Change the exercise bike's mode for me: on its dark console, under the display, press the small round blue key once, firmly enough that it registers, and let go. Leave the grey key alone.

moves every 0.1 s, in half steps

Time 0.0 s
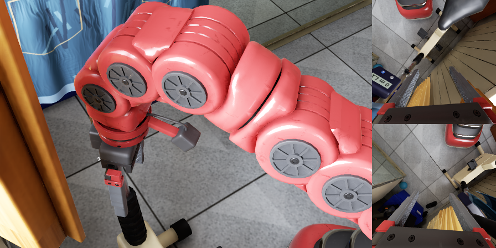C553 R524638463500600500481500402080e572575452 L490645333500600500481500402080e535580314

R503498499 L503498499500500500460
L503502503502502501460
L502508512506508502460
L503518525510514506460
L501526541518522509460
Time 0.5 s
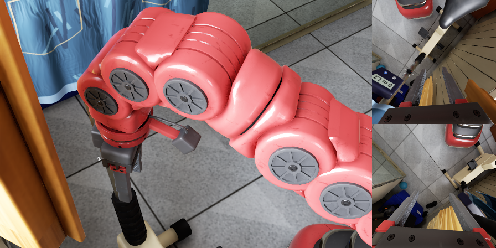C553 R524638463500600500481500402080e572575452 L490647336499600503476503403034e536582314

L502532555525530514460
Re494500498 L502536565528534517500e519558484
Re496500499 L504538571529534518500e524558484
L507538576531534521500
L507536580532534521500
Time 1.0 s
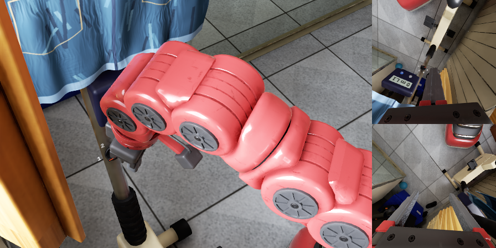C553 R524638463500600500481500402080e572575452 L490655349491597522454516412000e540593311

L508536583532534521500
L504526577528532522500e523574511
L505522564522526520500e523584529
L504516551519518516500e526586538
L505518543518514514500e521580540
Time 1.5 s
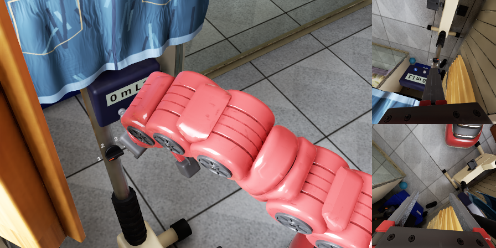C553 R524638463500600500481500402080e572575452 L491660363484590541436522426000e545608313

L505522547519516516500e525582551
L504526560522520521500e531586564
L506534573526522526500e534594572
L506538582527524530500e540594574
L507542587528522533500e539596571
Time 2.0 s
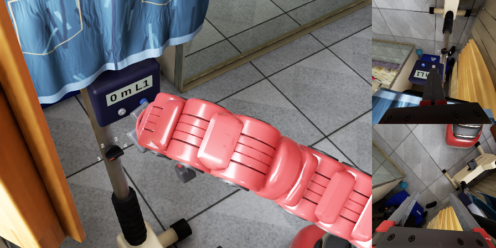C553 R524638463500600500481500402080e572575452 L491666376479579558423523440000e552625325

L506546588527522534500e536600562
L504548588527520536500e538602551
L505552590524518537500e537596543
Re494504498 L502552587523516539500e541586533
Re493504497 L502556587521514539500e539576526
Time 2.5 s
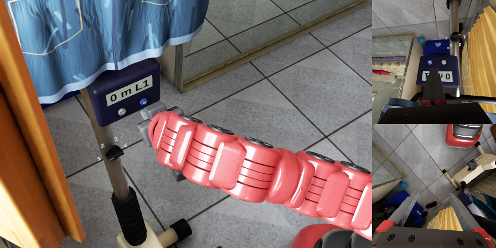C553 R524638463500600500481500402080e572575452 L492677394470561573411511455000e559644336

Re496496499 L501550574518510535500e532562517
L502540559514506529500
L501526537509504521500
hold
L500502506502500505500
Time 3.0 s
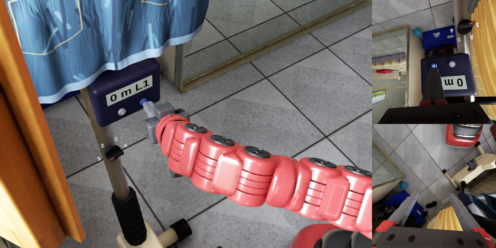C553 R524638463500600500481500402080e572575452 L492684404465551579408500460000e564653339

hold
hold
hold
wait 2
L503494497
hold
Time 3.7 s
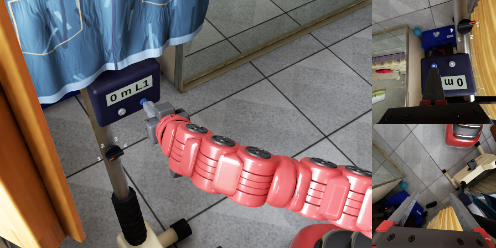C553 R524638463500600500481500402080e572575452 L492684404465550579409500459000e565653339

hold
hold
hold
L501506503
L502516507
L501524513
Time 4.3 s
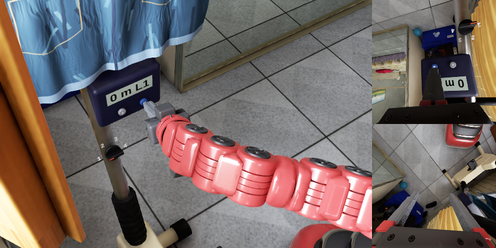C553 R524638463500600500481500402080e572575452 L492685405465550579409500460000e565653339

L498526516
L495522517
L495516519
L493508517
L492502514
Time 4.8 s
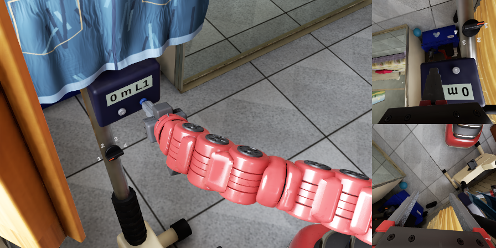C553 R524638463500600500481500402080e572575452 L491689409465550579409500459000e562654338

L493500512
L496500511
hold
hold
hold
R502498501 L505492498
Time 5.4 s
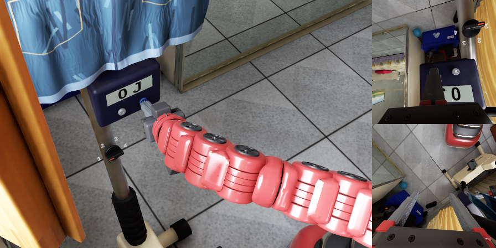C553 R524638463500600500481500402080e572575452 L490690409465550579409500459000e561653337

L517490483501500503540
L531484459501500503540
L547474435500500500540
R505496498 L559464411500500500540e565504515
L565454401500500500540
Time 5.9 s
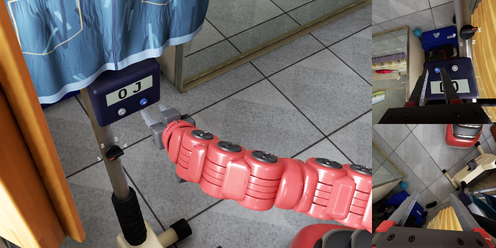C553 R524638463500600500481500402080e572575452 L496686402464550579409499459038e570656341

L562456408501500498540
L553462426501502498528
R501498498 L535474454
L520486476
hold
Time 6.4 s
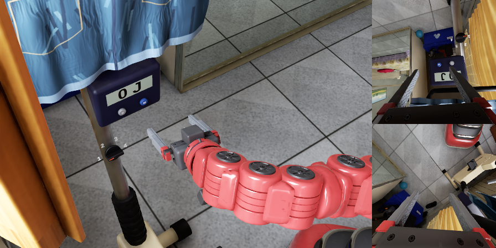C553 R524638463500600500481500402080e572575452 L504680388464550579409500459080e577654341

hold
hold
L503496499500500500500
hold
hold
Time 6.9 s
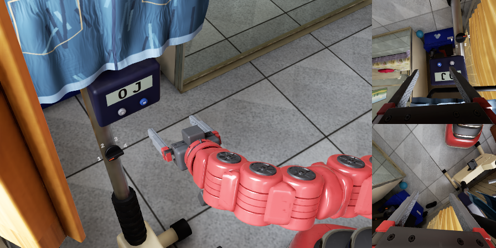C553 R524638463500600500481500402080e572575452 L505679388465550579409500459080e577654341

L501498498
hold
hold
hold
hold
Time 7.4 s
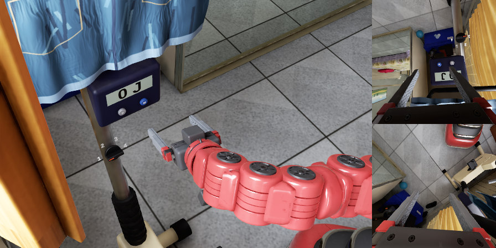C553 R524638463500600500481500402080e572575452 L505679388465550579409500459080e577654341

done
